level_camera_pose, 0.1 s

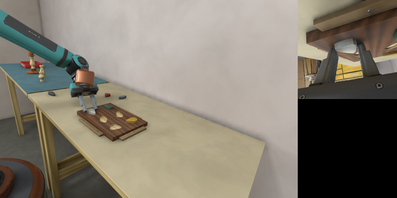R -229 293 625, 45 69 -56, 78 0 63, 34. Camera 327, 3 34 94, 100 -9 0
R443573406545569444578500563034

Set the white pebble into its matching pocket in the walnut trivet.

R443573406545569444578500563045
